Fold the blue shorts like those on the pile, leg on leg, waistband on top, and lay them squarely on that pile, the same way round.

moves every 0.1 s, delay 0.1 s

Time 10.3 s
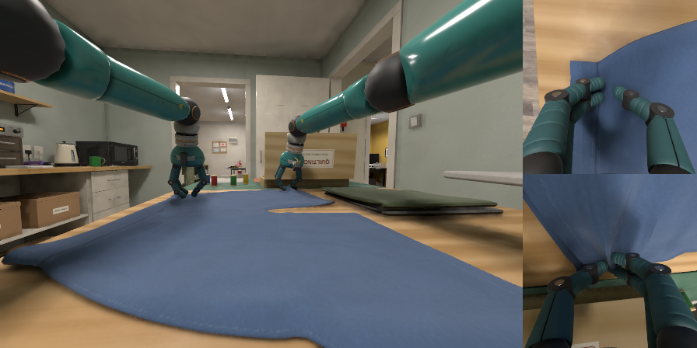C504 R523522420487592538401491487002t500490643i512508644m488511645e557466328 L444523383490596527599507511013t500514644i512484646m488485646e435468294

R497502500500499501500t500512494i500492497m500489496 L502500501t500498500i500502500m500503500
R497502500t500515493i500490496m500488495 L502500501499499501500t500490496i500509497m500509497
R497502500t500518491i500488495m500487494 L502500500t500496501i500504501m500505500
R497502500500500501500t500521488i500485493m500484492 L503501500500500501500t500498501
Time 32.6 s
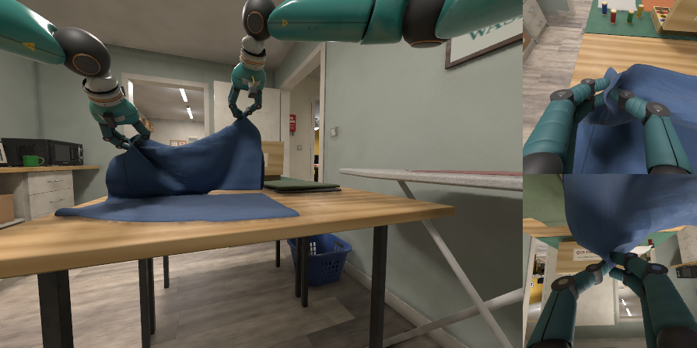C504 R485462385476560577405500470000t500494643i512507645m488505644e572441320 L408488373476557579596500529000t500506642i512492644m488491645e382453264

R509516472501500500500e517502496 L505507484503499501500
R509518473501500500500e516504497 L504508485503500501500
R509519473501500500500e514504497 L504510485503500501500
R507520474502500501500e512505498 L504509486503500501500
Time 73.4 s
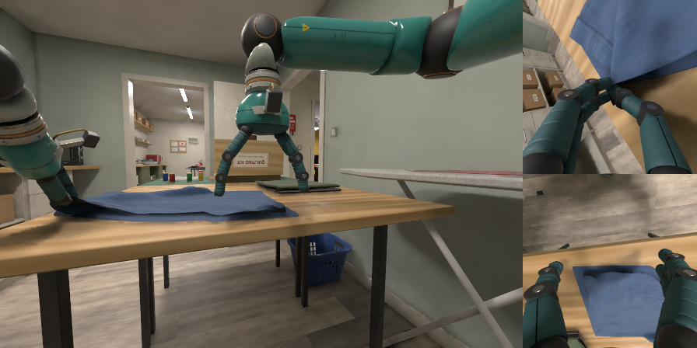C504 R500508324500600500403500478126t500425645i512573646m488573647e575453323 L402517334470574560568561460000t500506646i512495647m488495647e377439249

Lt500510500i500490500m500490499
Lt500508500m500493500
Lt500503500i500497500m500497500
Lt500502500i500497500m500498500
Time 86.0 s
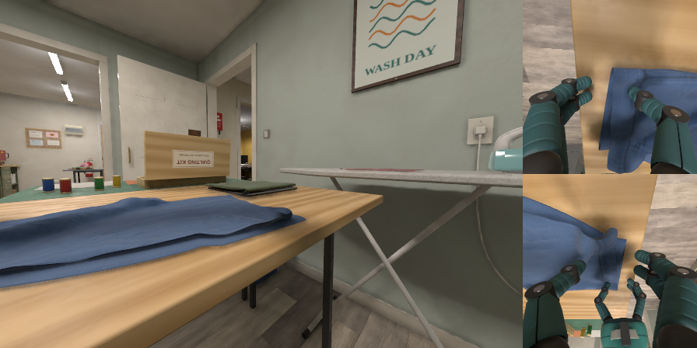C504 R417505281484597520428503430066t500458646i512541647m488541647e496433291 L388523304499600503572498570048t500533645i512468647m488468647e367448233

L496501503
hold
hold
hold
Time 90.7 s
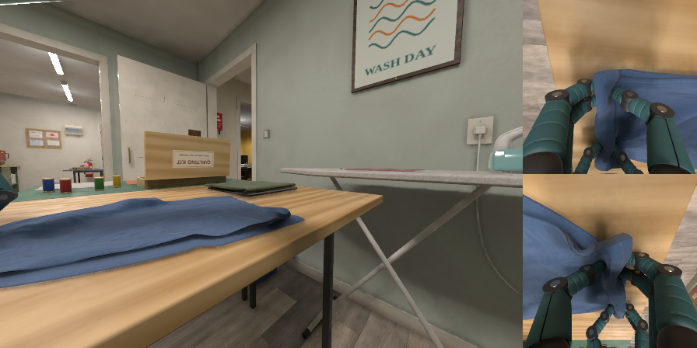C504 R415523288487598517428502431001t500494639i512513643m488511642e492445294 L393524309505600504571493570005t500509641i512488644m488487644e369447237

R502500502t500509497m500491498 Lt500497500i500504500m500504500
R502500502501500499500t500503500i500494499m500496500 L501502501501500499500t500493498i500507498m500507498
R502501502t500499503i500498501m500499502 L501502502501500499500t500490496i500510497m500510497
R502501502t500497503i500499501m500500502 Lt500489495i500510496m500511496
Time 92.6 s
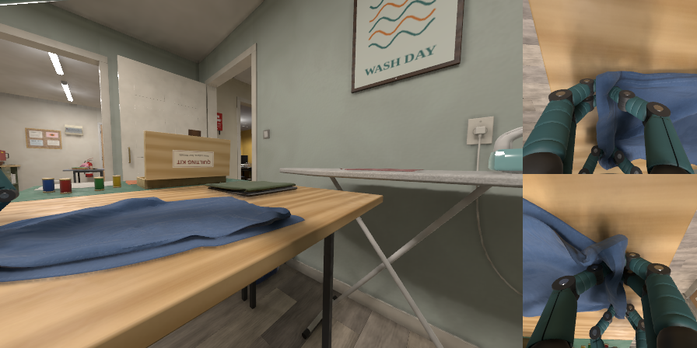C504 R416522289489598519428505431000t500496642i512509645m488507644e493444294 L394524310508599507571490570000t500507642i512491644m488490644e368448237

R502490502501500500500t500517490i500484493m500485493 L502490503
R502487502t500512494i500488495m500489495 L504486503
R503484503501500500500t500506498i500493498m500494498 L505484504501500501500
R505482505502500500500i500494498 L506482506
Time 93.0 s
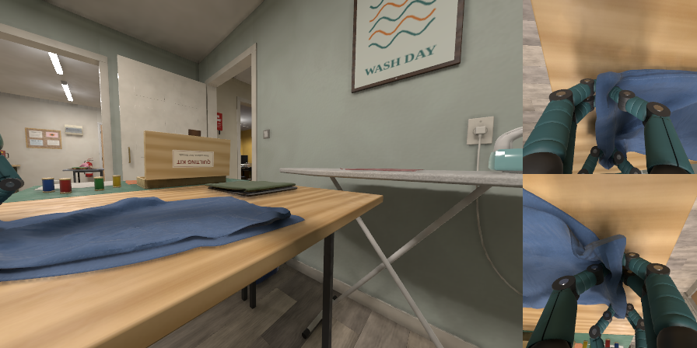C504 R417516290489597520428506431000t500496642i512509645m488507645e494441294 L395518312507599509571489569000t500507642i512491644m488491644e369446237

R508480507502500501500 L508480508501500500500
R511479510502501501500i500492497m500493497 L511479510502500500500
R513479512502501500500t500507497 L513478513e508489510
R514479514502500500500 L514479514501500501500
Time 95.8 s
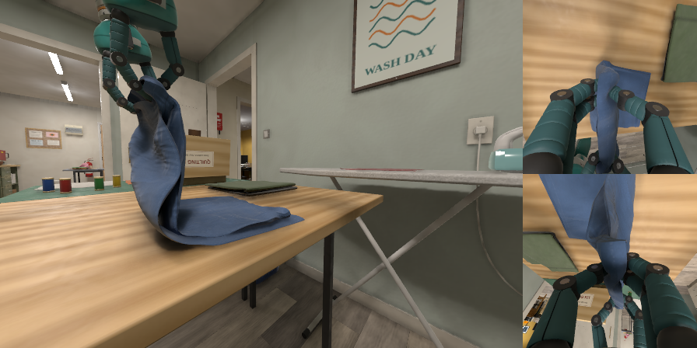C504 R453469325486591538425516436000t500496643i512509646m488507645e535423310 L432470347503598522572483567000t500506642i512491645m488490645e401427267

hold
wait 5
R500500499
R499500498 L499500499 B501499500
R498499497 L498500497 B502497500
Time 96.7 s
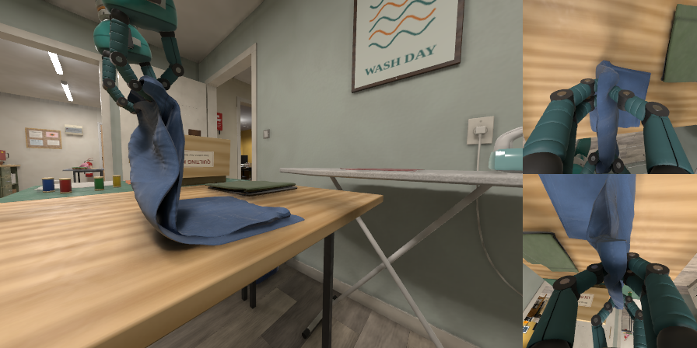C504 R453469325486591538425516436000t500496643i512509646m488507645e535422310 L432470347503597522572483567000t500506642i512491645m488491645e400427267

R497499497 L497500497 B502496500
R497500496 L497500496 B503496499
R496500494 L495499494 B504495499
R495500494 L494499494 B504494499
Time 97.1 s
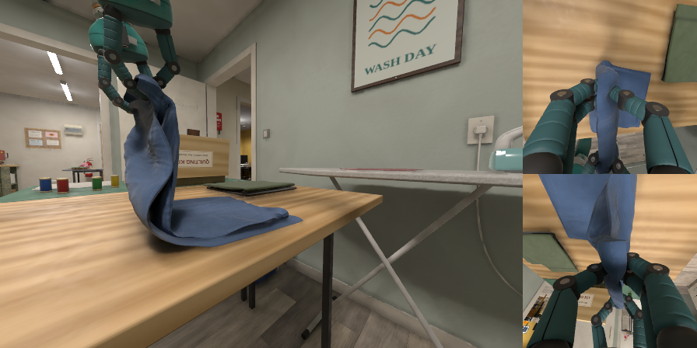C504 R452469323486591538425516436000t500496643i512509646m488507645e534422310 L430470345503597522572483567000t500506643i512491645m488491645e398427265

R494500493 L494500493 B505493499
R493499491 L494500491 B506492499
R492499490 L492500490 B506491499
R492500490 L492500490 B507490499
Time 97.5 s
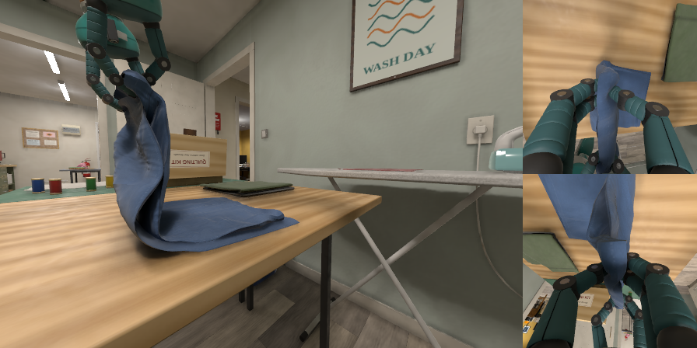C504 R449469320486591538425516436000t500496643i512509646m488507645e531422308 L427470342503597522572483567000t500506643i512491645m488491645e395427262

R492500489 L491499489 B507490499
R491500489 L491500489 B508489499
R490500488500499500500 L490500488500499500500 B508488499
R490500488 L489500487 B509488498
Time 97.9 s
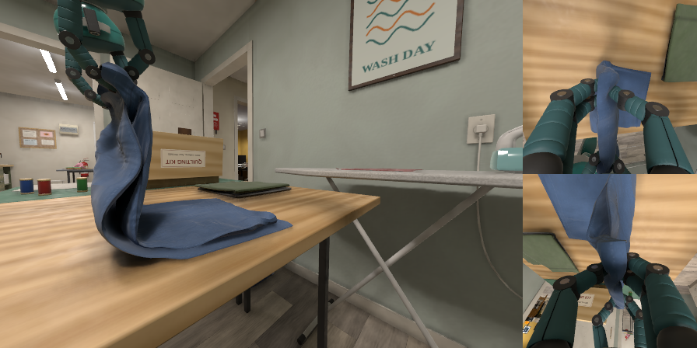C504 R445469315486591538425516435000t500496643i512509646m488507645e526421306 L423470337503597522572482567000t500506643i512491645m488491645e390427258

R490500487 L490500486 B509488498
R489500487 L489500486 B509487498
R489500486 L488500486e491498486 B509486499
R489499486 L489499486 B510486499
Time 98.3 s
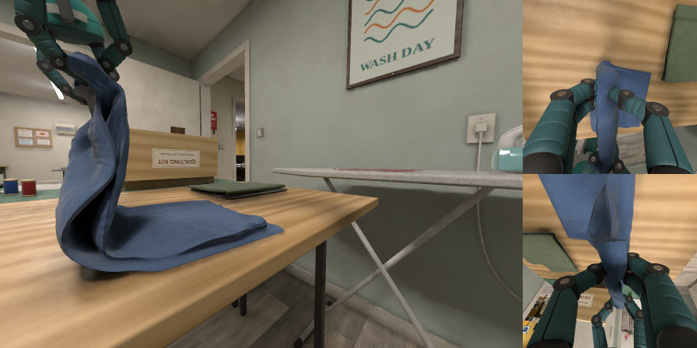C504 R440469309486591538426516435000t500496643i512509646m488507645e521421303 L418470331503597522571482568000t500506643i512491645m488491645e386428251

R489499485500499500500 L489499486 B510487498
R488500486 L487501486499499500500 B510487498
R488500486 L488500485 B509486498
R489500485 L489499485 B509486499
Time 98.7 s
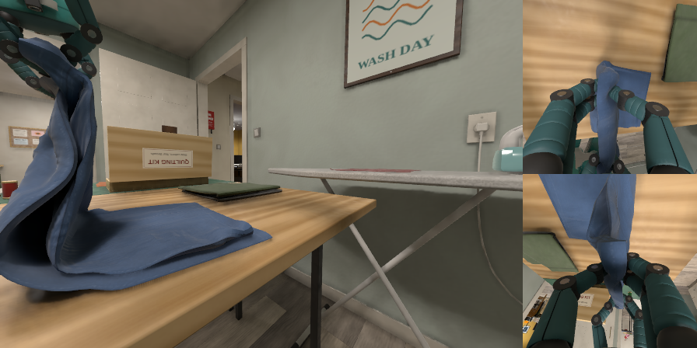C504 R435469303486591538426516434000t500496643i512509646m488507645e516421299 L413470325503598522571483568000t500506643i512491645m488491645e381429245

R490499486 L490499486 B509487499
R489500486 L489500486 B509487498
R489500486 L488501486 B509487498
R491499488 L490500487500499500500 B509488498
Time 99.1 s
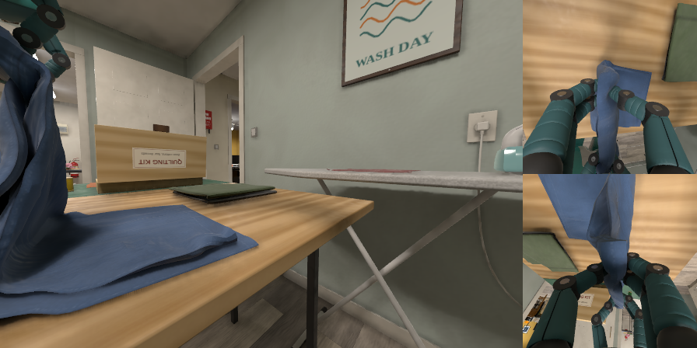C504 R430469297486591538426516434000t500496643i512509646m488507645e511421295 L408470318503598522571483568000t500506643i512491645m488491645e377431239

R491499488500499500500 L491499488 B509488499
R490500488 L490499488 B508489499
R491500489 L491500489 B507490499
R492500489 L492500489 B507490499
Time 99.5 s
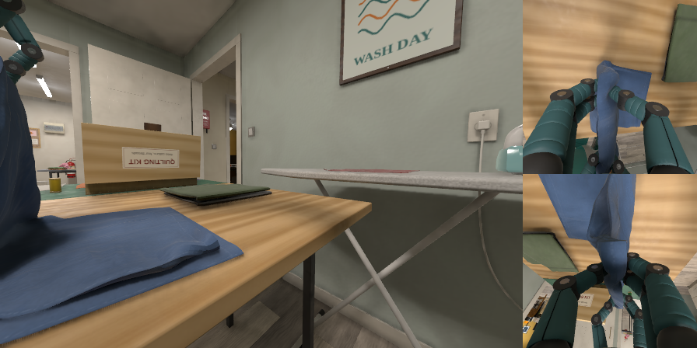C504 R426469291486592538427516434000t500496643i512509646m488507645e506421291 L404470313502598522570483569000t500506643i512491645m488491645e374432234

R493500489 L492500489 B507490499
R493500491 L493500491 B506491499
R494499492 L494500493 B505493499
R494500492 L494500493 B505494499
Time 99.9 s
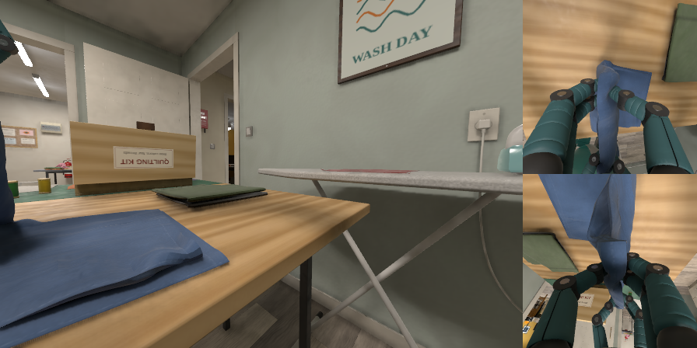C504 R423469287486592538427516434000t500496643i512509646m488507645e502421287 L401470309502598522570483569000t500506643i512491645m488491645e372434229

R495500494 L495500493 B504494499
R496500496 L496500495500499500500 B503495499
R498499496500499501500 L498499496 B503496499
R498500496 L497499497
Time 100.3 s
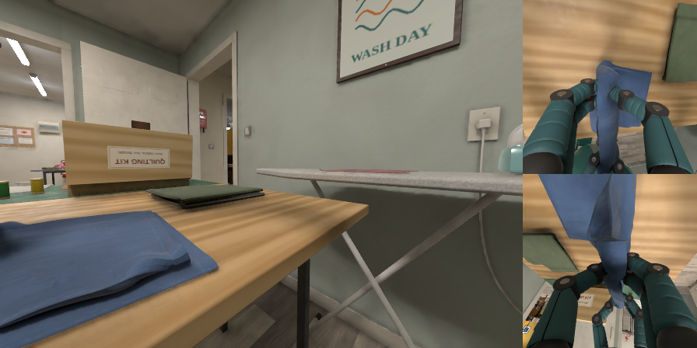C504 R421469285486592538427516434000t500496643i512509646m488507645e501422286 L399470306502598522570483570000t500506643i512491645m488491645e371435227

L498500499 B501499500
R499500499 L499500499
hold
hold
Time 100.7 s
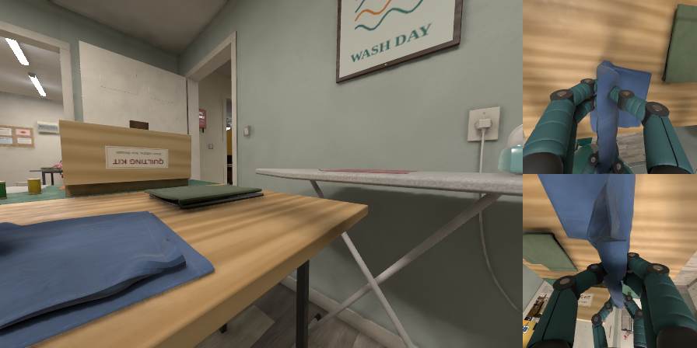C504 R421469284485591538427515433000t500496643i512509646m488507645e501422285 L398470306502598522570483570000t500506643i512491645m488491645e371435226

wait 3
R502502502499500501500 L502501502499500501500
R504503504498499501500e506505513 L504503505498500502500
R508505508497498502500e509510522 L507506508497499503500e503500515
R510507511496498504500e515509526 L509508511496499504500e505500521
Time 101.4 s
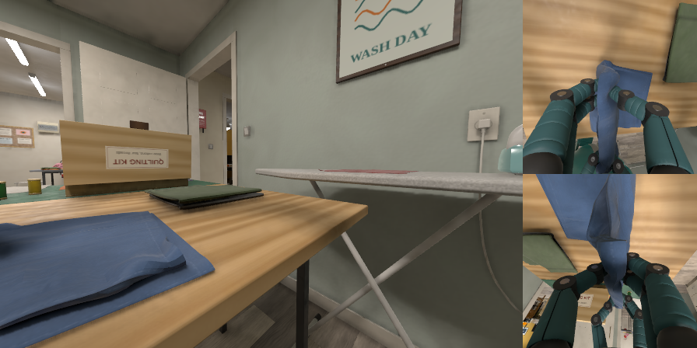C504 R422470285483592536428513432000t500496643i512509646m488507645e503424291 L399471307500598520570486570000t500506642i512491645m488491645e372435230

R513510514495497505500 L512510514495499505500
R516513517494497505500 L516512517494499506500
R518516519492497506500 L518516519493498507500
R519518520491496507500 L519518521492498508500
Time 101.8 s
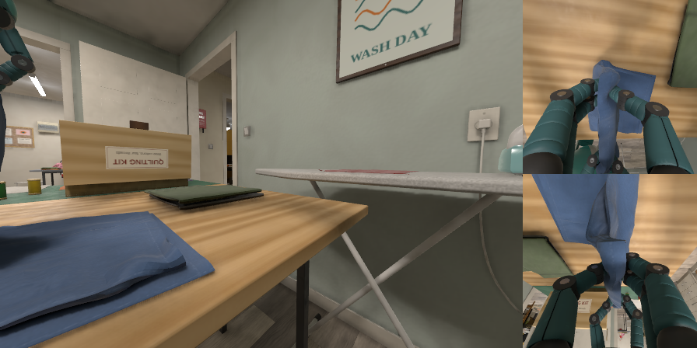C504 R428475292475593527430502428000t500496643i512509646m488507645e514428304 L405476313492599511569497572000t500506642i512491645m488490645e377433243

R519519520491495507500 L519519521491498508500i500519491
R519521520492495507500 L518521520491498508500
R518522519492496507500 L518522519492498508500e530498536
R518523518491496507500 L518523519492499508500e533498534
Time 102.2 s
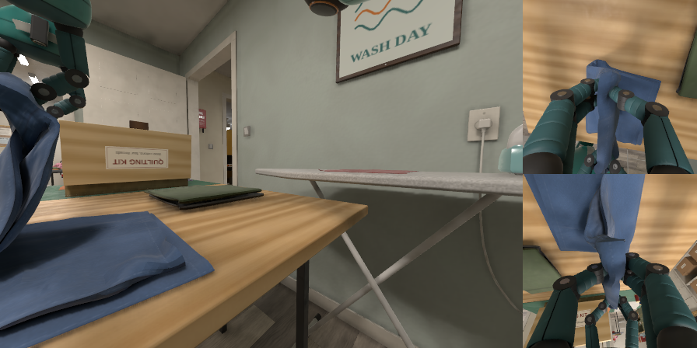C504 R436484300463592513436485425000t500495643i512509646m488507645e530438318 L413485322480598497566516573000t500506642i512491645m488490645e389432260

R518523518491496507500 L517523518492499509500
R517524519491496508500 L517524518492498509500
R517524518491495508500 L517524518492498508500
R517524518492495507500 L517524518492498508500
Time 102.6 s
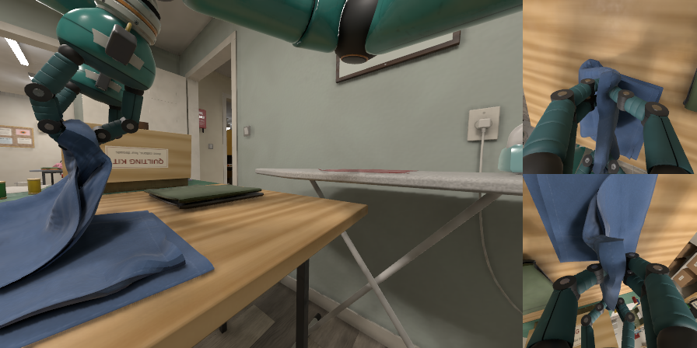C504 R443494308452588498444468424000t500495643i512509646m488507645e546452326 L420495329467593484561534572000t500506642i512491645m488490645e405436275

R517524518492496507500 L517524518491498508500
R517524517491496507500 L516524518491499508500
R516522516492496507500 L515522517493499508500e545523524
R513519515493497506500 L513519515494499507500m500520490e543524519
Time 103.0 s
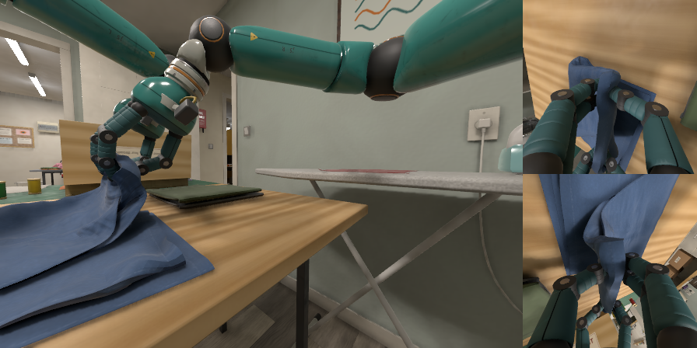C504 R450504315444581484453452426000t500495643i512509646m488507645e559465328 L427505337457585471554550567000t500506642i512491646m488490645e424446288

R511516512495497505500 L511515512495499506500e538526515
R509513509496497504500 L508513509496499505500e532526512
R506509506497498503500 L506509507497500503500e525520508
R504506504498499502500 L504506504498500502500
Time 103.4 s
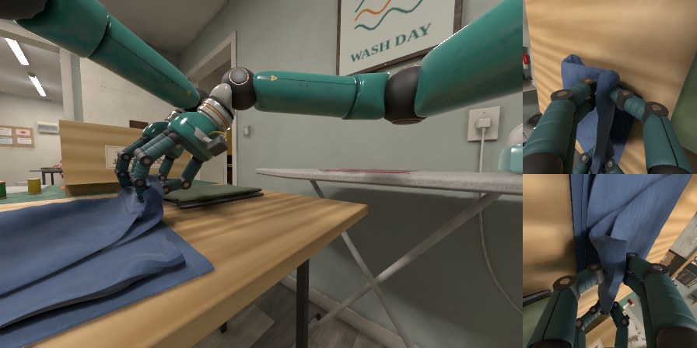C504 R454511320439575475460444428000t500495643i512509646m488507645e565473328 L432512342451579464549559564000t500505642i512491646m488490645e438457292

R502502502499500501500 L502502502
L500502501t500479488
R500500500 L500500501500500500500
Li500520490
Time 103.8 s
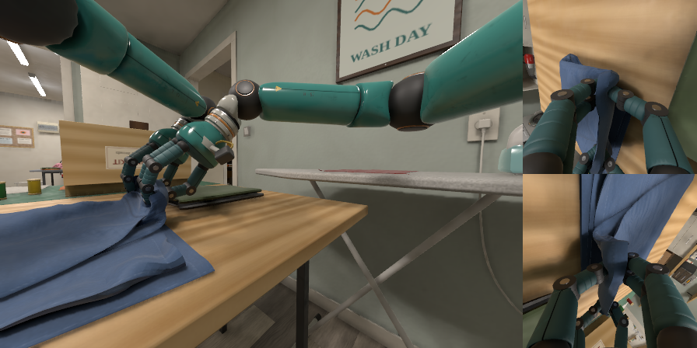C504 R455512321438574474461442428000t500495643i512509646m488507645e566474328 L432513342449578463548561563000t500505642i512491646m488490646e441459293

hold
Lt500479487m500521490
hold
R501500501500500499500 L501500501501500500500
R503500502501500499500 L502501503502500499500
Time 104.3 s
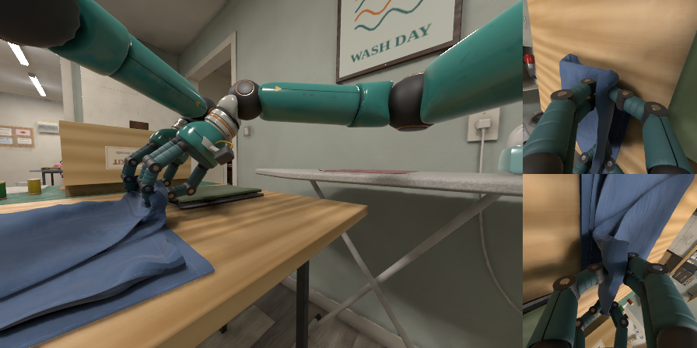C504 R455512321438574474461442428000t500495643i512509646m488507645e566474328 L433513343449578463548561563000t500505642i512491646m488490646e441459293

R504501504502501498500 L504501504503501499500
R505501505503501497500 L505501505503501499500
R506501505503501497500 L505501506504500499500
R506501505502501498500 L505502506504500498500
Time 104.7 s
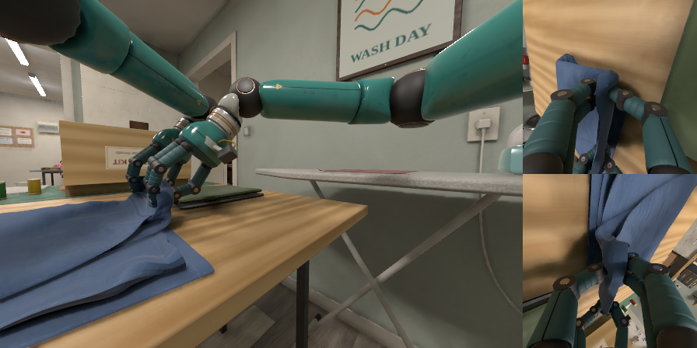C504 R457513323441577478458447427000t500495643i512509646m488507645e567472327 L435514345451581467549557566000t500505642i512491646m488490646e441459293

R504501504502501498500 L504501505503501498500
R503501503 L503501503
R502500501t500504498i500495498m500496498 L501500502501500500500t500486492i500515493m500515493
R501499501t500496501i500501500m500502500 Lt500499499i500504498m500505498
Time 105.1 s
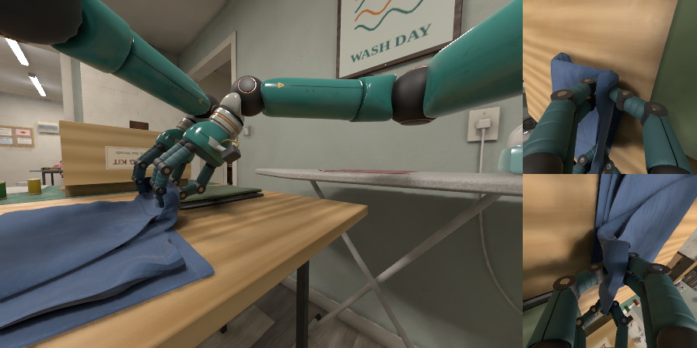C504 R459513325442579480456449426000t500495643i512509646m488507645e567472327 L436514346452582470551554567000t500505642i512491646m488490646e442459293

Rt500490502i500504501m500506501 L500499500t500509503i500496501m500497501
Rt500490503i500505501m500507501 Lt500510503i500495501m500496501
Rt500491502i500505501m500506501 Lt500510503i500495501m500495501
Rt500494501i500505501m500505501 Lt500508501i500495500m500495500
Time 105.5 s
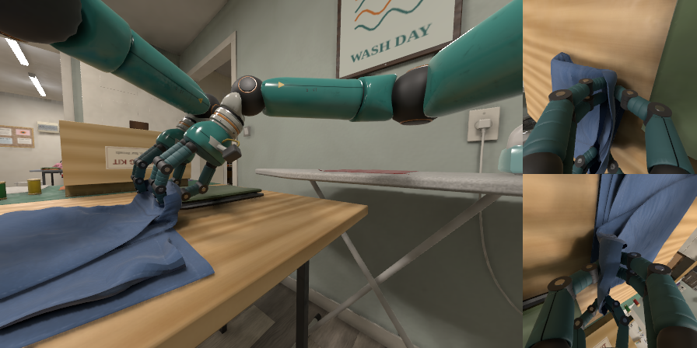C504 R459513325442579480456449426011t500485646i512513647m488513646e567471327 L436514346452582470551554567011t500515645i512487647m488487647e441458293

R500499500i500504500m500504500 L500499500t500504500i500496500m500496500
R500498500t500497500i500504500m500504500 L500498500t500502500i500496500m500496500
R501498501501501499500t500497500i500504500m500504500 L501499501501500499500t500502500i500496500m500496500
R503499502502502499500t500497500m500504500 L503500502502501498500t500503500i500496500m500496500
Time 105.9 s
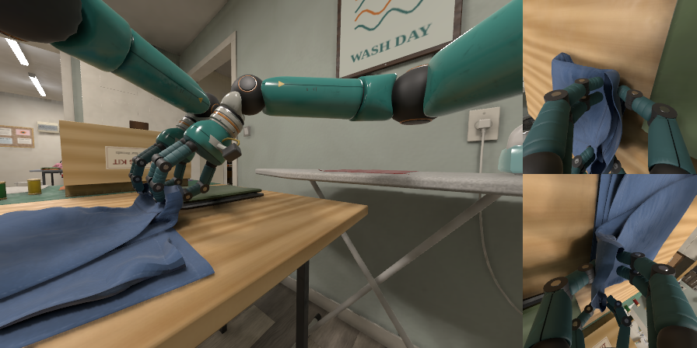C504 R459512325442579481455449426020t500481646i512518647m488518647e567471327 L436514346452583471551553568020t500519646i512482647m488482647e441458293

R505500504504502498500t500497500i500503500 L504499504504501497500
R506500506505502496500t500497500i500503500m500503500 L506499506505501497500t500503500i500497500m500497500
R506499507506502495500i500503500m500503500 L507499507506501496500
R507498508506503496500t500497500i500503500m500503500 L507499508507502495500t500503500i500497500m500497500
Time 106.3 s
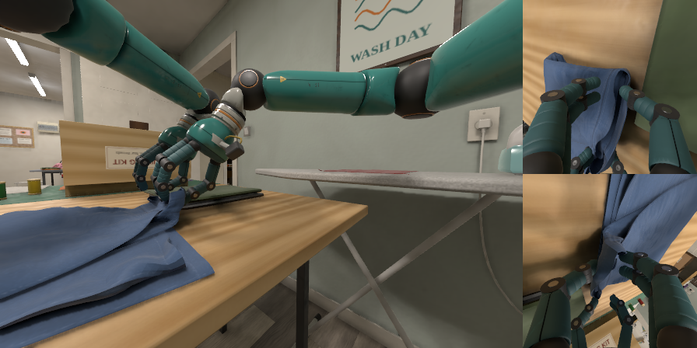C504 R462512328446584489450458424027t500477646i512522647m488522647e568468327 L439513349457588479555544571027t500523646i512479647m488479647e439455292

R508499508506503495500 L507498508507502495500
R508498508507503495500t500497500i500503500m500503500 L508498508507502495500t500503500i500497500m500497500
R508498508507503495500 L508498508507502495500
R508498508507503495500t500497500i500503500m500503500 L508497508507502495500t500503500i500497500m500497500
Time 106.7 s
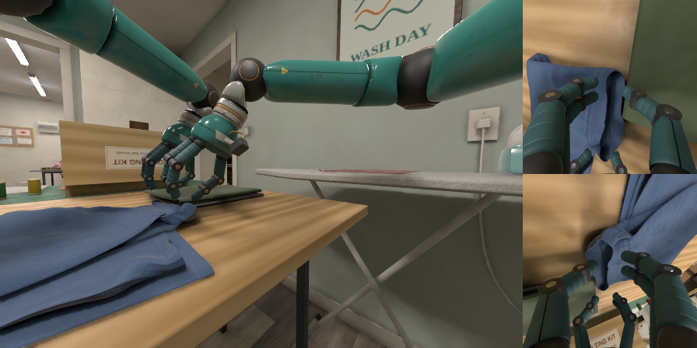C504 R466511332452588500444470423033t500474646i512524647m488524647e568464327 L443513353463592490560532573033t500526646i512476647m488476647e435452291

R507497507506503495500 L508496508507501495500
R507496507506503496500t500497500i500503500m500503500 L508496508507501495500t500503500i500497500m500497500
R508497508507503496500 L507497508507502495500
R508496508507503495500t500497500i500503500m500503500 L507495508507502495500t500503500i500496500m500496500
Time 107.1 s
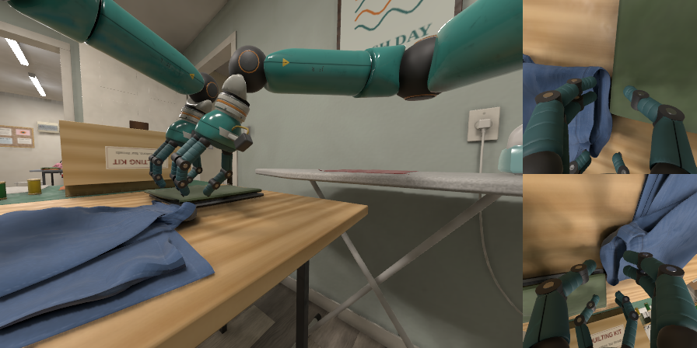C504 R469510335457590510439480423038t500471646i512527647m488527647e568460326 L446511357469595499564521574038t500528646i512473647m488473647e431449290

R507487507505503495500i500503500m500503500e497486498 L507487507505502495500t500503500
R506478506503502496500t500497500i500503500m500503500e496482497 L506478506503501495500t500503500i500496500m500497500
R503474504502502496500t500497500i500504500m500504500 L503474503503501496500t500504500i500496500m500497500
R499475500502502496500 L499475499503501496500m500497500
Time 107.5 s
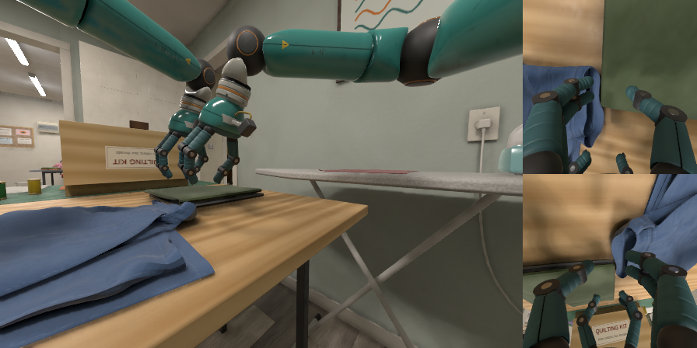C504 R471502338464592517435488425045t500468646i512530647m488530647e567453325 L448503359476597506566512574045t500532646i512469647m488470647e430445288

R494476495503502496500t500496500i500504500m500504500 L494476495503501496500t500504500i500496500m500496500
R491477491503502496500 L491477491503501496500m500496500
R487479487503501496500t500495500i500505500m500505500 L488479487502501496500t500504500i500496500m500495500e475481484
R485481485503501496500t500497500i500503500m500503500 L486480484502501496500
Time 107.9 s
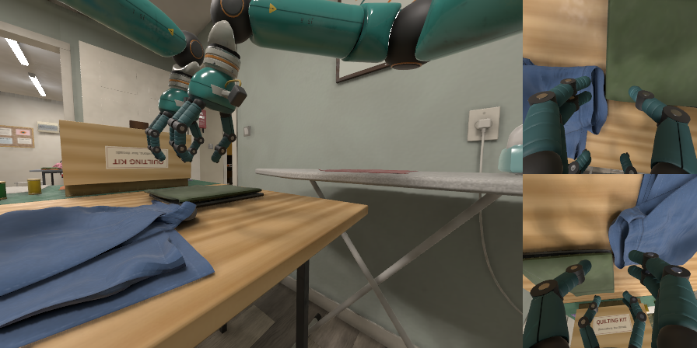C504 R468492334470593522433496426052t500465646i512534647m488534647e560446324 L445493356482598510568505573053t500535646i512466647m488466647e421437283

R484484483503502496500t500495500i500505500m500505500 L484483483503501496500t500505500i500495500m500495500
R483487482502502496500 L483486482503501496500
R482490482502502496500t500495500i500505500m500505500 L482488482502501496500t500505500i500495500m500496500
R483492482503502497500 L483490482502501496500m500497500
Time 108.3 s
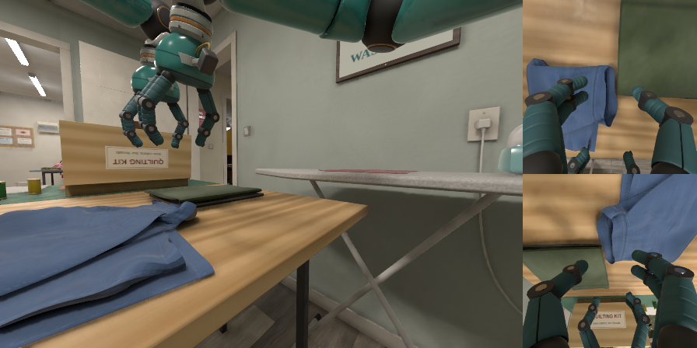C504 R460486325477594527430503428063t500459646i512539647m488539647e548441322 L437486347489598515569497572063t500541646i512461647m488461647e407432275

R484493484503502497500t500496500i500505500m500505500 L485492484502501496500t500504500i500495500m500496500
R486495486502501497500t500497500 L487494486502500497500t500503500m500496500
R490498490t500495500i500505500m500505500 L490496490501500498500t500504500i500495500m500495500
R494498494501501499500 L494498494i500497500
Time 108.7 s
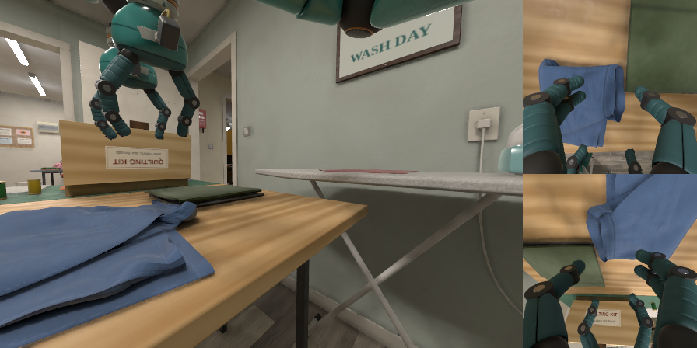C504 R455484321480594529430507429070t500456646i512543647m488543647e539437320 L432484342493598518569492572070t500544646i512457647m488457647e398431268

R498499497 L498499497500501499500
hold
Lt500501500
hold
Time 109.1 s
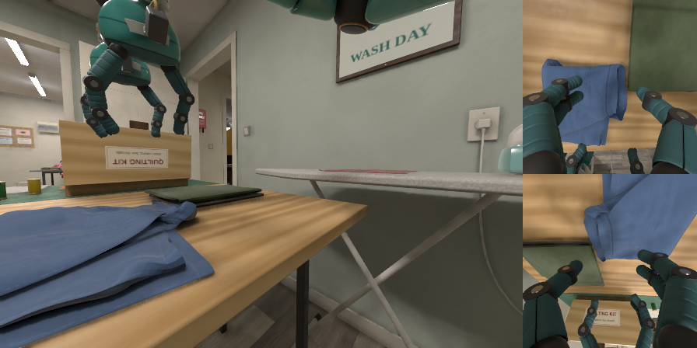C504 R454484320481593530429508430075t500453646i512545647m488545647e538437319 L432484341494598518570492571074t500546646i512455647m488455647e397431267

R500500500
R499501497499499500500t500501500 L498501498
R497501494499500499500t500500499 L496502495t500499500i500501500m500501500
R495502489499500498500t500504500i500497500m500497500e491496496 L493503491500499499500
R494503485498500498500t500501500i500499500m500499500e489495495 L490504487499500498500m500500499
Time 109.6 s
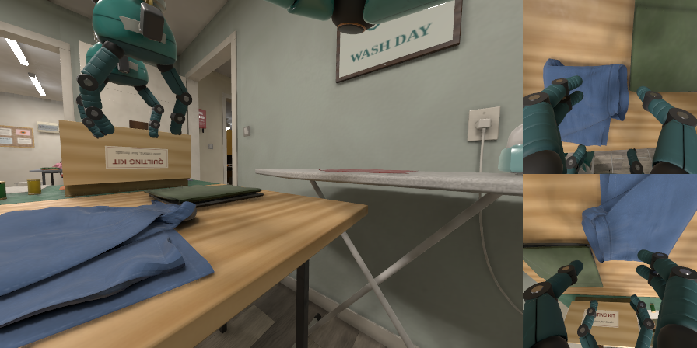C504 R453484317483594529429508430074t500454646i512545647m488545647e536436318 L430484339494598518569491571074t500546646i512455647m488455647e394431265

R492505480498500498500t500503500i500497500m500497500 L487505483498500498500t500496500i500503500m500503500
R491507476497500497500t500500499i500500499m500499500 L485506481498500498500t500500499i500500499m500500499
R490508474497500496500 L483508479498500498500t500497500i500503500m500503500
R489507474497500496500 L483509478498500498500t500501500i500499500m500501500
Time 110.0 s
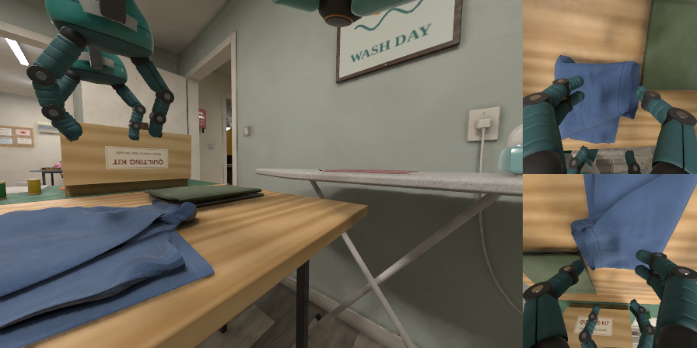C504 R449487307487596525430509429070t500456645i512543646m488543647e528436316 L424487331497599515569491572071t500544645i512457646m488457646e387433258

R489509473497500496500 L483510478498500497500i500500501e483504480
R489510474497500497500t500501501i500499501 L484511479498500497500t500501500i500499500e484504479
R489512476496500497500 L485513479498500498500i500501500
R489514477496500496500 L486514479498500498500t500499500i500500499m500501500
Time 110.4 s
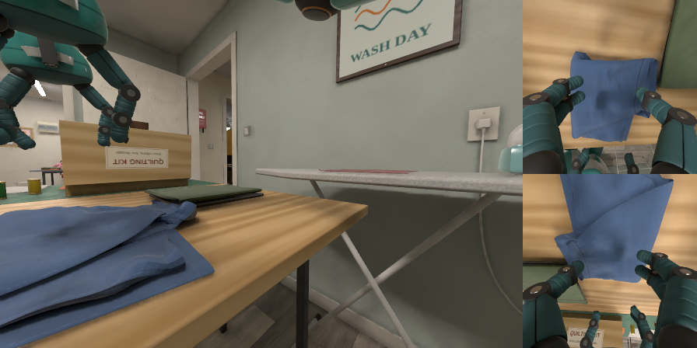C504 R444492294493598520430509429070t500456646i512543647m488543647e519437312 L416493320501599512569490572070t500545646i512457647m488457646e379435249

R489516477497500496500i500499500m500499500 L486516481498500497500i500501500
R490517478497500497500 L487518482498500497500
R490517480497500497500t500504500i500497500m500497500 L488519482498500498500t500499500i500501500
R491517482497500497500t500500499i500500499m500500499 L489518484498500498500
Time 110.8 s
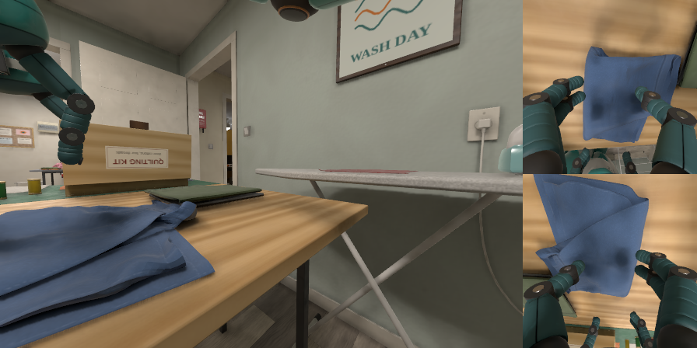C504 R440499286498599516431510429068t500457646i512542647m488542647e510440308 L411500313505599510569490572069t500544646i512458647m488458646e373439241

R492516484497500497500t500504500i500497500m500497500 L491516487t500496500i500503500m500503500
R493513488498500498500t500499500i500499500m500499500 L493513490499500499500t500499500i500501500m500501500
R495509492498500498500 L495509493499500499500t500496500i500503500m500503500
R497506494t500499500i500501500 L497507495499500499500t500501500i500499500m500499500
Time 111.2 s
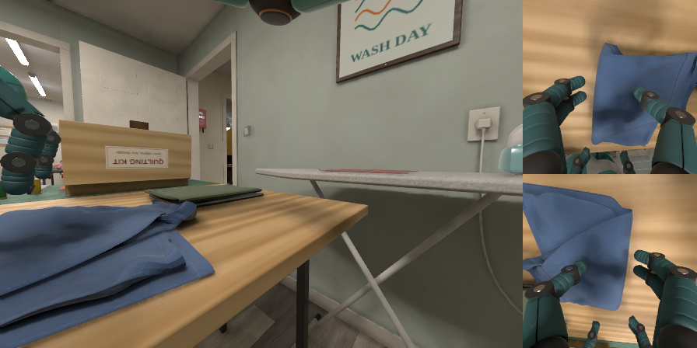C504 R437505280502599512431510428065t500458646i512540647m488541647e504444306 L408505308507599508568489572065t500542646i512459647m488459646e370442236

R499503497 Li500499500
Li500499500m500499500
L500499500
hold
Rt500503500i500497500m500497500 L499500500t500497500i500504500m500503500
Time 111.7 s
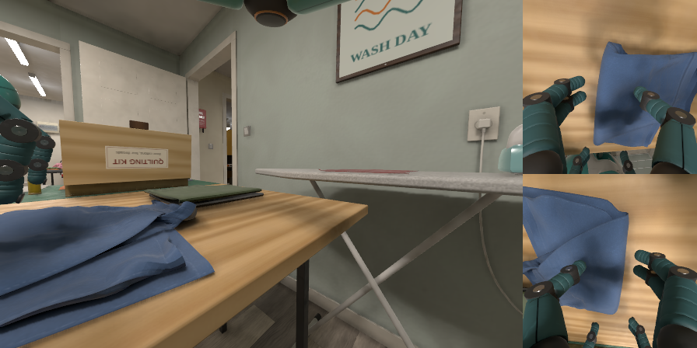C504 R437505279502599512431510428066t500458646i512541647m488541647e503444305 L408506307507599508568489572066t500542646i512459647m488459646e370442236

R499502500t500505500i500496500m500496500 L499502500t500494500m500504500
R498504499t500503500i500497500m500497500 L499505500t500497500i500503500m500503500
R498508497500501500500t500506499i500495499m500495499 L499508500500501500500t500493499i500505500m500506500
R497510496t500501500i500499500m500499500 L499511499t500500499i500501500m500501500
